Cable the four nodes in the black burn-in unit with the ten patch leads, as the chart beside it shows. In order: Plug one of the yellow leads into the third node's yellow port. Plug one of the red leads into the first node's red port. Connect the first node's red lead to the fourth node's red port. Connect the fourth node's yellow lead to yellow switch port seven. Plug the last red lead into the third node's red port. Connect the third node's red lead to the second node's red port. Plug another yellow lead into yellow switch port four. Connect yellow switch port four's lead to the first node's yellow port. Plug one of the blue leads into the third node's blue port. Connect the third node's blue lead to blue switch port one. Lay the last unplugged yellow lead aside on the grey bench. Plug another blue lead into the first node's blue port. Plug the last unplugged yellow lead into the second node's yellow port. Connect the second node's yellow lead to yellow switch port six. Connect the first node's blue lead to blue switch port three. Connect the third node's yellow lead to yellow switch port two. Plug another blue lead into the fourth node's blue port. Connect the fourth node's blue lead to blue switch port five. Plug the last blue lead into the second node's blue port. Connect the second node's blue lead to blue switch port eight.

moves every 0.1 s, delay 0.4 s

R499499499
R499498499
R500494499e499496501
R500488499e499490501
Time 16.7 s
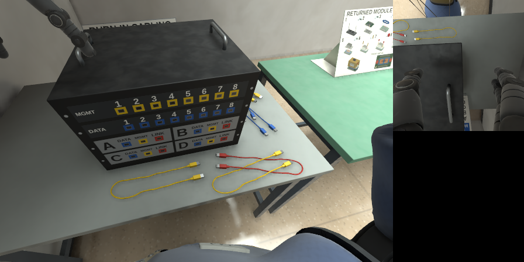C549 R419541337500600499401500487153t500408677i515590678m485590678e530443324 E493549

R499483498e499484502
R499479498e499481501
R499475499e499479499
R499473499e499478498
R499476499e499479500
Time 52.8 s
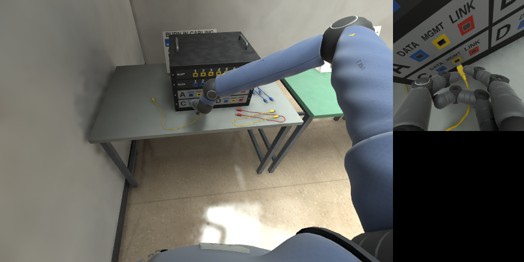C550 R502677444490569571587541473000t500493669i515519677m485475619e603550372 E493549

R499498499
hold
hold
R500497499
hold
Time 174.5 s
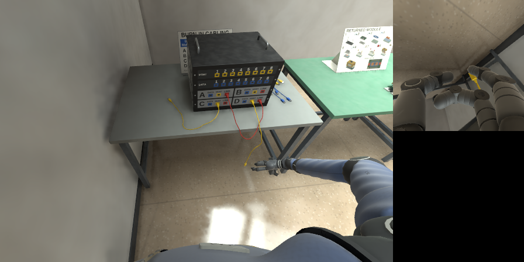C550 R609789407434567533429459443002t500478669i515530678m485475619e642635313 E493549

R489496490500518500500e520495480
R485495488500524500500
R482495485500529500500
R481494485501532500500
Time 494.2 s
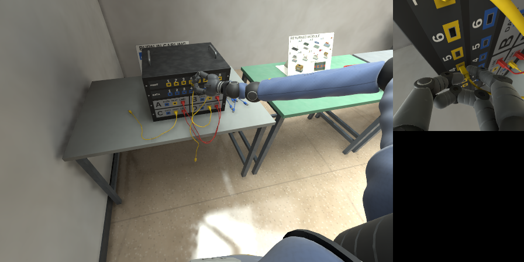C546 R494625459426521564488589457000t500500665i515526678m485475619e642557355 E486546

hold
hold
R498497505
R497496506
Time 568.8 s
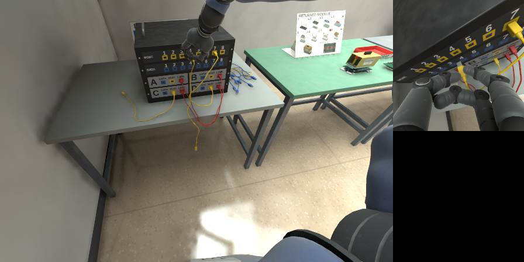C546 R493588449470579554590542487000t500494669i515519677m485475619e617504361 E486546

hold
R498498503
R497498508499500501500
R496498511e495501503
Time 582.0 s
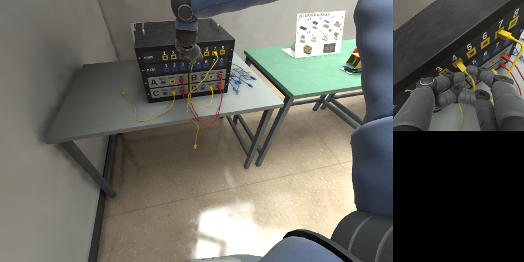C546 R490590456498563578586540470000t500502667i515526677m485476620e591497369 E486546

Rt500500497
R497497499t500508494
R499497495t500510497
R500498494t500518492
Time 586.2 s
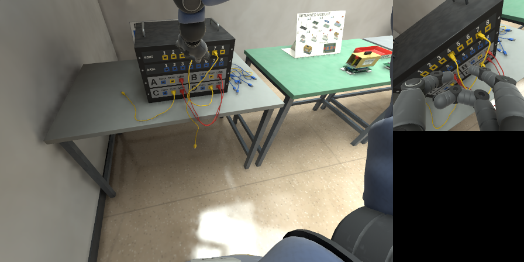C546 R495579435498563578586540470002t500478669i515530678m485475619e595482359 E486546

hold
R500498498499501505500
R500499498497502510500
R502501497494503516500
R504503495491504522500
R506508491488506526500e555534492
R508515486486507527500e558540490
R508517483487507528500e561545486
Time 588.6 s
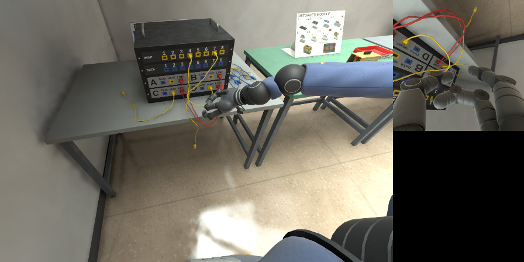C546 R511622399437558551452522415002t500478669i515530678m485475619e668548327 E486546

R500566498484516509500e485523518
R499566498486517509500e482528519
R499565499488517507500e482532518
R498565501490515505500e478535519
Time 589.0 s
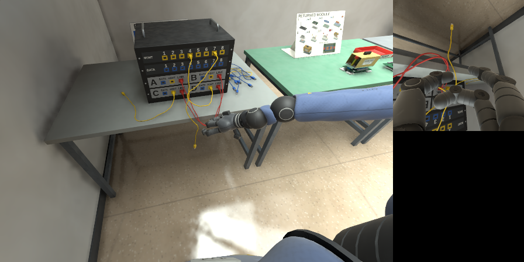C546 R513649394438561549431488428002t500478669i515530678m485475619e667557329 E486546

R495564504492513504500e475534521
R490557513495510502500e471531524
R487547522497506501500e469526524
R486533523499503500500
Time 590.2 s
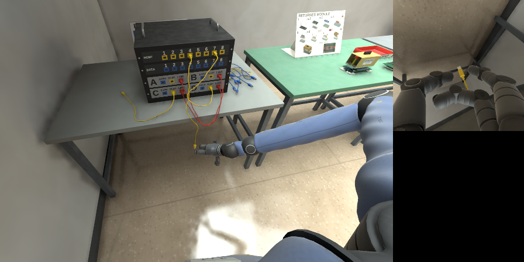C546 R507708405448567552415458469002t500478669i515530678m485475619e643585350 E486546

hold
R500498500
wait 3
R499503502500497500500
R497507505500493500500
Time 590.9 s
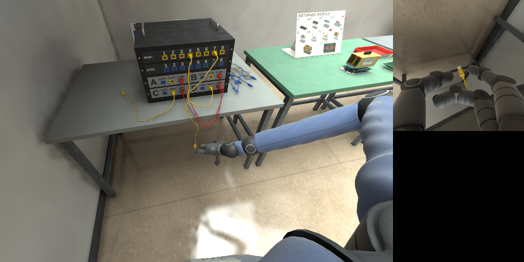C546 R507708405448567552415458469002t500478669i515530678m485475619e643585350 E486546

R494509510500492499500
R491507515500493499500
R489503516500496500500e487499511
R490500514
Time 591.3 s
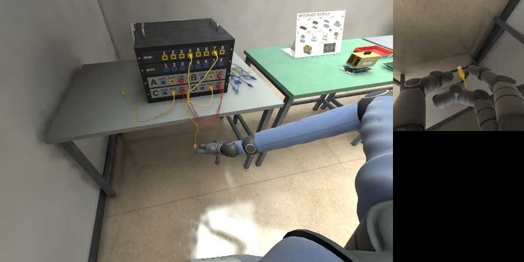C546 R507710406446567551416458466002t500478669i515530678m485475619e643585350 E486546

R494498508
hold
R500498499
R499498499
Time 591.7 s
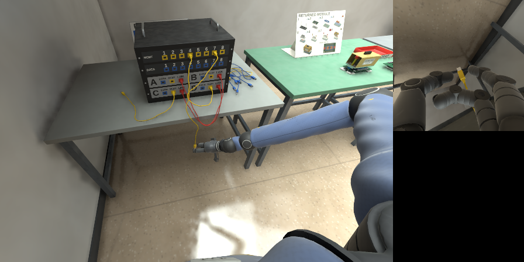C546 R503712412442567546419458459002t500478669i515530678m485475619e638585354 E486546

hold
hold
R497499504502498503500
R494500508503496505500
R493501510503496506500
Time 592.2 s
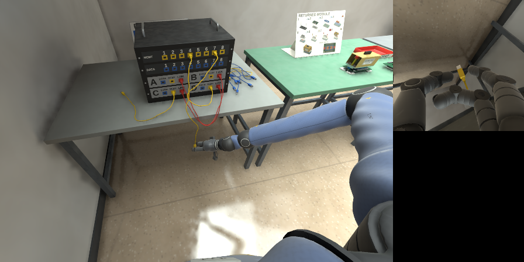C546 R502712413442567546419458459002t500478669i515530678m485475619e637585355 E486546

R493500510503496506500
R496500506503498504500
hold
R499498499500500501500
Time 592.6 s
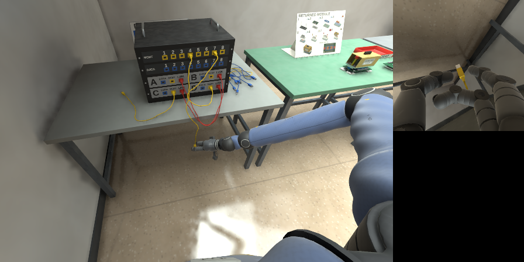C546 R501713415439565546421456456002t500478669i515530678m485475619e637586355 E486546

hold
hold
Rt500512499i500489500
Rt500516499i500482494
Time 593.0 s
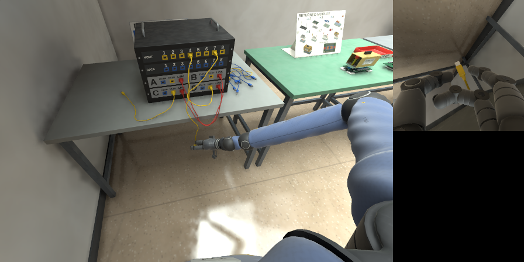C546 R499713418434559546425453452002t500478669i515530678m485475619e636589354 E486546

Rt500516499i500481494
Rt500513498i500482493
Rt500517493i500483492
Rt500522489i500482492
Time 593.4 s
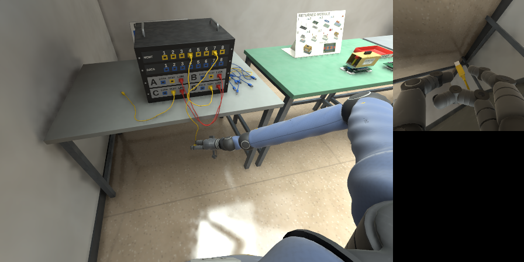C546 R499713418433559545426453452000t500480669i515528678m485475619e636589354 E486546

Rt500522489
Rt500522488
Rt500520489
Rt500517490
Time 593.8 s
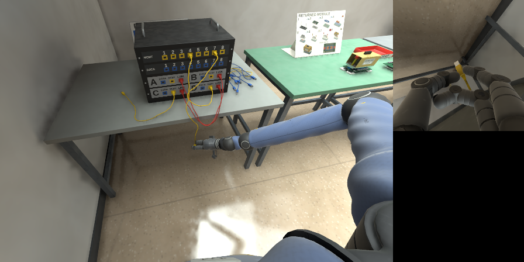C546 R499713418433559545426453452000t500492670i515518675m485475619e636589354 E486546

hold
hold
R502494491
R504488480e511494493
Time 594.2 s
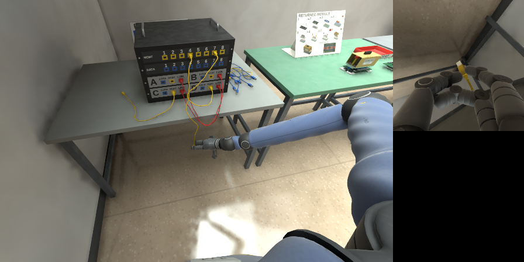C546 R499713418433559545426453452000t500498670i515523676m485475619e636589354 E486546

R507481468e518491488
R509475462501499499500e523488484
R509467460502497498500e525483483
R507460466504495497500e525479483
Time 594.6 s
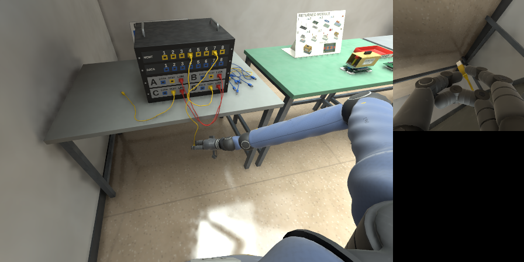C546 R499712416433559545426453452000t500497670i515523676m485476619e637589354 E486546

R504453476506493495500e523474485
R502447486507490494500e520469487
R500444494509487493500e518465489
R499443498511486491500e514465491
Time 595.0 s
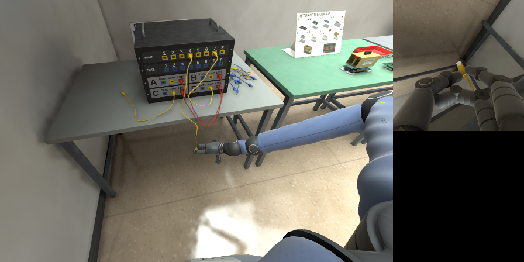C546 R503702402433559545426455451000t500497670i515523676m485476619e646583348 E486546

R499445500512485489500
R499445500513484487500
R499448500515484486500
R498450500516484486500
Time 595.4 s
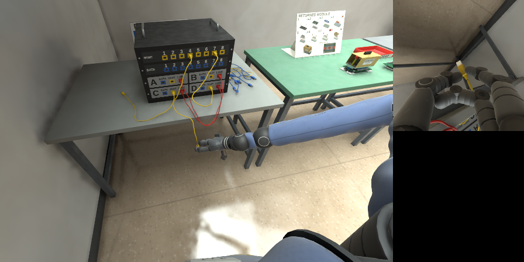C546 R504681395433560543430467437000t500498670i515523676m485476619e655571342 E486546

R498452500516484487500e503471496
R498451500517483487500e502470497
R499452500517484487500e504474494
R499451499517484486500e502475495
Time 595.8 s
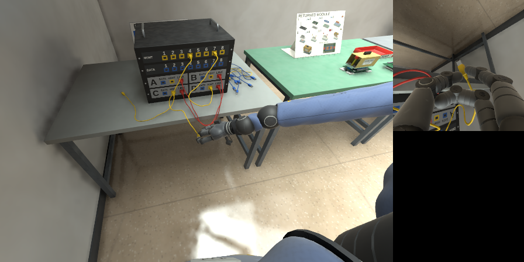C546 R504659395434563541443493418000t500498670i515522676m485476619e659558339 E486546

R498454499517485487500e502478495
R497454500518486487500e501478496
R495458501519486488500e500482497
R492464505518486488500e497484501
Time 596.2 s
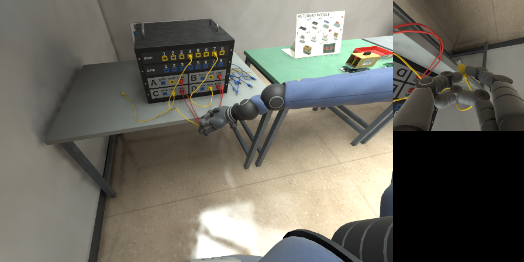C546 R504640395436565541465523409000t500498670i515522676m485476619e660547337 E486546

R484475512516485486500e483481515
R475487519515485483500e469477529
R470496523513487482500e458475536
R468497523513487482500e452473536
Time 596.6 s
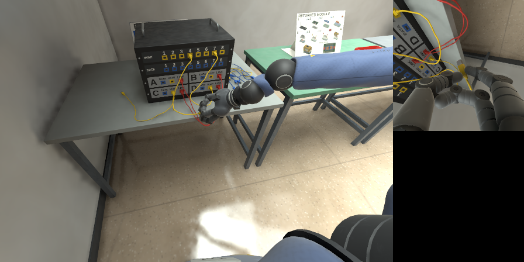C546 R504621395439565545491551415000t500498670i515522676m485476619e660537336 E486546

R469497523513487481500
R470497522512488480500
R470497522512489480500
R470497522512489479500e439470527
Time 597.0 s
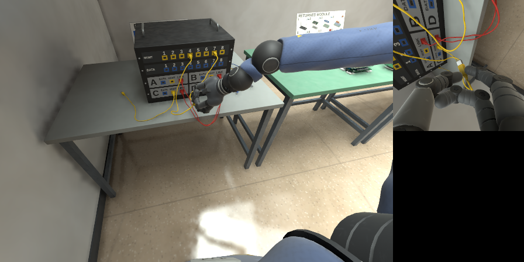C546 R496614401443567547518566427000t500498670i515522676m485476619e647527347 E486546

R471497521511489478500e436469523
R472498519511490479500e435472519
R479502514510491480500
R485506511509493481500
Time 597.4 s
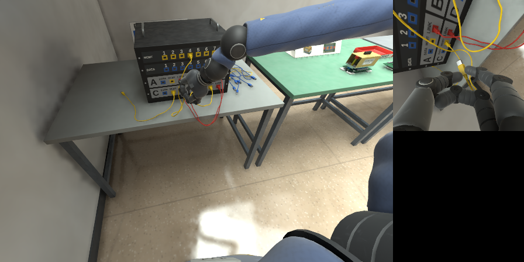C546 R483614413454574550553567449000t500498670i515522676m485476619e625515360 E486546

R490507514506496487500
R493507520503499494500
R495507524
R494506524e492509506
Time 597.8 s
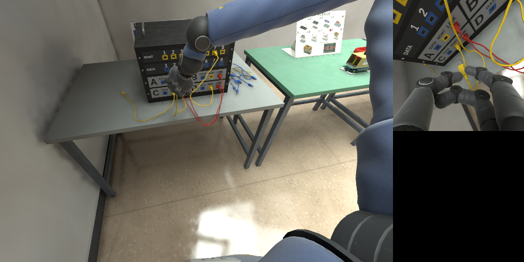C546 R473615422469577555579554469000t500498670i515522676m485476620e599502368 E486546

R493505524
R493503524
R494504522500500500500
R495504518
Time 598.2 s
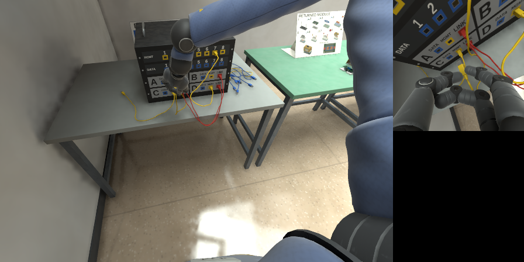C546 R470618430476578558586545475000t500498670i515522676m485476620e588502372 E486546

R496502510
hold
hold
hold
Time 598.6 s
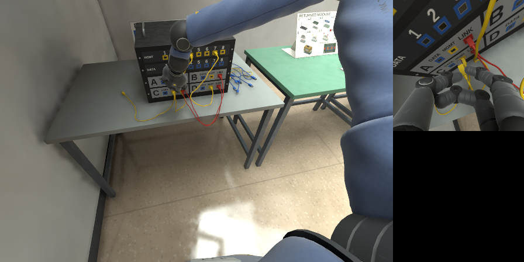C546 R467621441476578558586545475000t500498670i515522676m485476620e584505374 E486546

R500498499
hold
R499498501499499501500
R499497505497497504500
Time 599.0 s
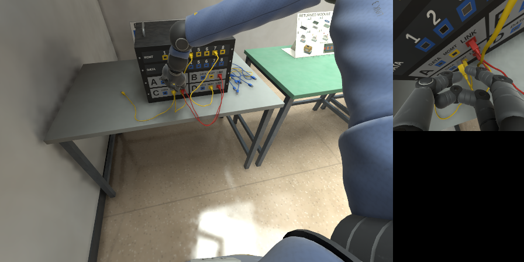C546 R466622444476578558586545475000t500498670i515522676m485476620e583507374 E486546

R499497509495496507500
R500497509494496508500
R500498507495496506500
hold
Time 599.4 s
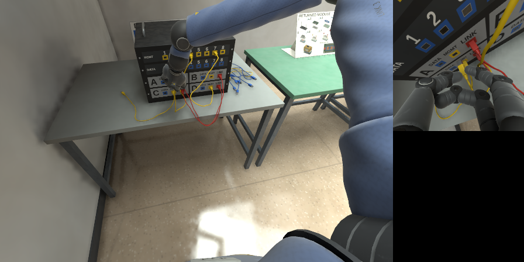C546 R466622444475578557585546475000t500498670i515522676m485476620e584507375 E486546

hold
R498497498
hold
hold
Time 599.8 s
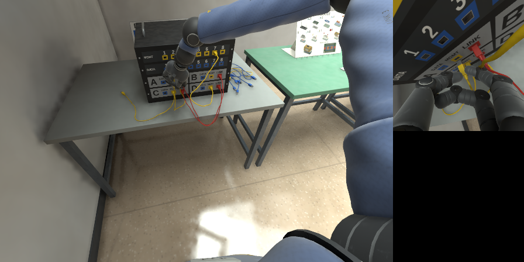C546 R466621448465579550582551476000t500498670i515522676m485476620e592512374 E486546

R499499499
R499500498
hold
hold
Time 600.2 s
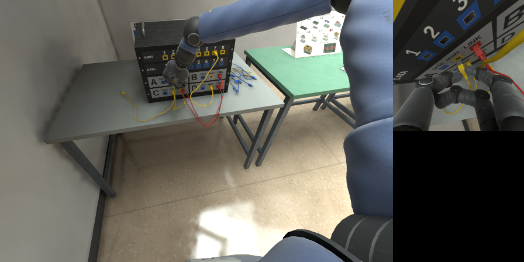C546 R466621448464579550582552477000t500498670i515522676m485476620e593512374 E486546

hold
R499498500
R499499501
R498499501499500500500
R498499502
R498499502
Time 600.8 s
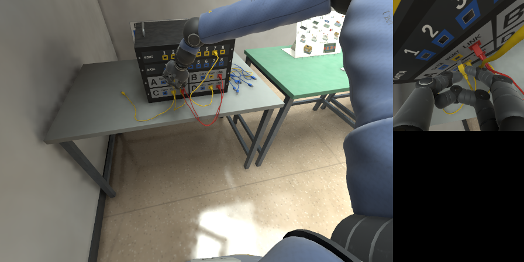C546 R466621448464579550582552477000t500498670i515522676m485476620e593512374 E486546

R498499501
R499499501500500501500
R499499501499500502500
R500499501499500502500
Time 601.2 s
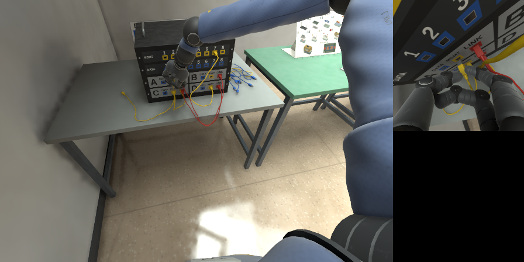C546 R465621448464580549582552476000t500498670i515522676m485476620e592512374 E486546

R499498501500500502500
R499499502
R499499501501500498500
R499499500501500496500
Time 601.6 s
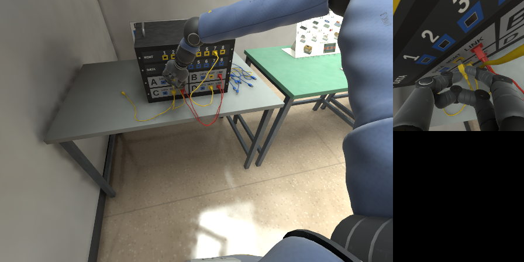C546 R465622450463579548581553476000t500498670i515522676m485476620e593513374 E486546

R498499501501500495500
R499499501501500496500
hold
R500499501500500500500
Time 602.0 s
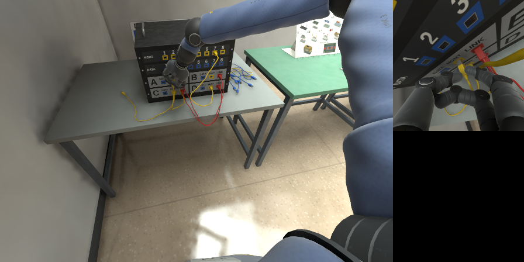C546 R465622450462579548581554475000t500498670i515522676m485476620e593514374 E486546

R500499502500500502500
R500498502500500503500
hold
hold
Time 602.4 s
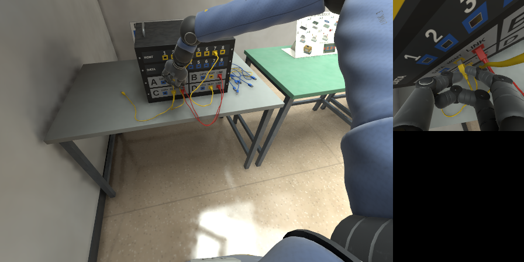C546 R465622451466580549584550476000t500498670i515523676m485476620e590512375 E486546

R499499501
hold
hold
hold
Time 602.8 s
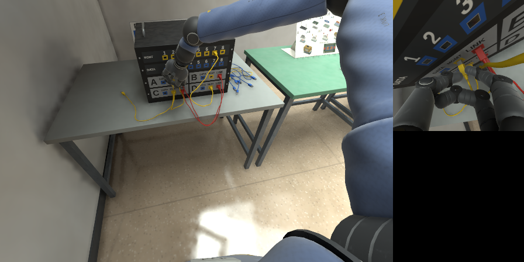C546 R465622451464580548582552476000t500498670i515523676m485476620e592513375 E486546

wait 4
R499499503
R499498505
R499498505
hold
hold
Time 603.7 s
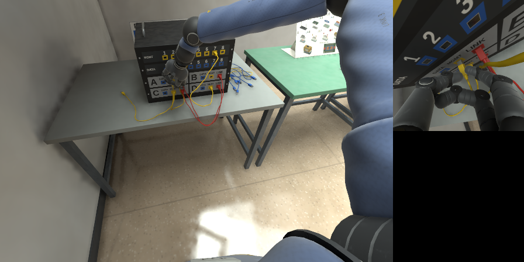C546 R465622451464580548582552476000t500498670i515523676m485476620e592513375 E486546

hold
R498499504
R497499506
R497499506
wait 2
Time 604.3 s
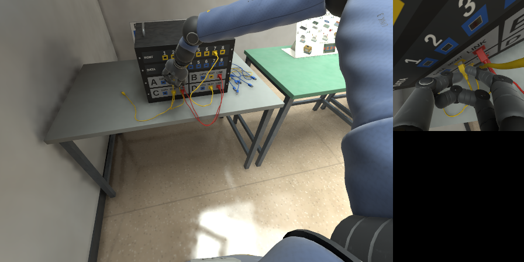C546 R464622452464580548582552476000t500499670i515523676m485476620e591514375 E486546

hold
R498499506
R497498507
R498498507
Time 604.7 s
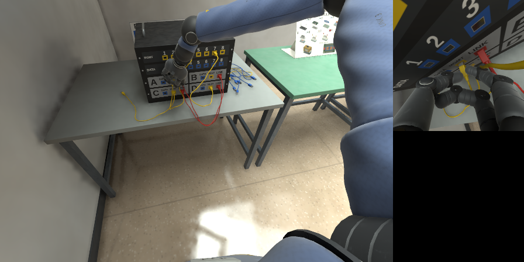C546 R464621452464580548582552476000t500499670i515524675m485476620e590514376 E486546

hold
hold
hold
R498499506
R497498508
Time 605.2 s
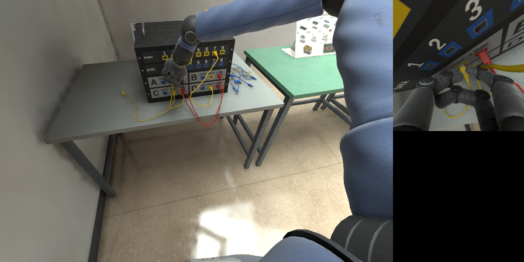C546 R463621453464580548582551475000t500500669i515524675m485476620e590514376 E486546

hold
hold
hold
R499499499
R500499495
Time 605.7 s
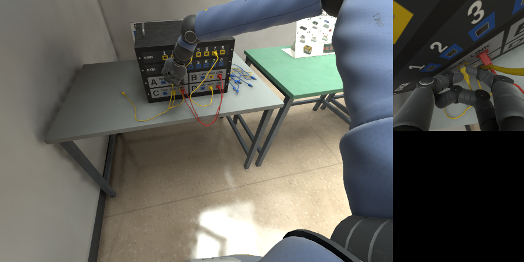C546 R463621454464580548582551475000t500500669i515525676m485476620e589514376 E486546

R500499494
hold
hold
Rt500491505i500503499
Rt500481506i500509500
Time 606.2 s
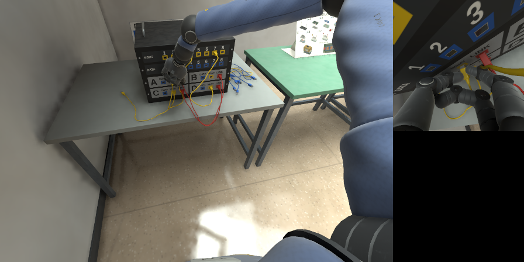C546 R463621454464580548582552476000t500499670i515524676m485476620e590514375 E486546

Rt500487502i500512502
Rt500488500i500511503
Rt500491499i500500502
Rt500496498i500494501
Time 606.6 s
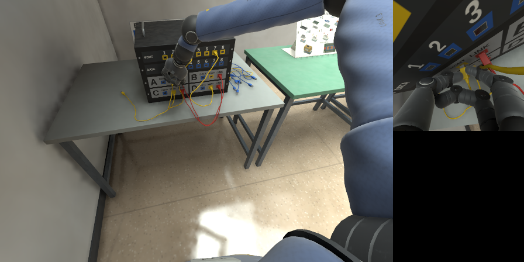C546 R464621453464580549582552476000t500499670i515523676m485476620e591514375 E486546

Rt500501497i500493500
Rt500505497i500495500
Rt500505497
Ri500497500
